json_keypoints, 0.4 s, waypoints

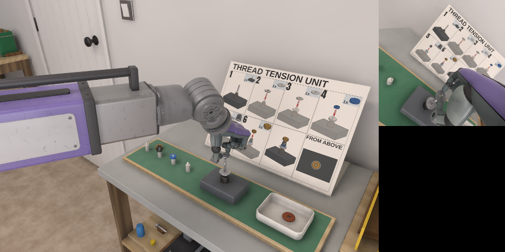R 692 -136 118, 0 0 -100, 99 13 0, 6, tips 18 28 105, 18 65 105, 7 33 70, -7 29 65, -17 31 57. Base. Camera 239 -523 531, 58 66 -48, 74 -67 -3
{"arm": {"points": [692.3, -135.4, 238.3, 679.4, -137.3, 118.3, 704.9, -133.8, 118.3], "thumb": [18.2, 28.2, 104.5], "index": [18.3, 65.3, 105.4], "middle": [7.0, 32.7, 70.0], "ring": [-7.4, 29.0, 64.6], "little": [-16.7, 30.7, 57.0]}, "base": [0.0, 0.0, 0.000]}

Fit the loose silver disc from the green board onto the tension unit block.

{"arm": {"points": [692.4, -137.9, 235.3, 682.4, -139.8, 115.3, 702.2, -137.2, 115.3], "thumb": [18.2, 36.2, 100.5], "index": [20.0, 54.9, 99.9], "middle": [6.9, 32.5, 70.3], "ring": [-7.8, 29.3, 63.4], "little": [-16.0, 30.8, 58.0]}, "base": [-0.1, 0.0, 0.000]}
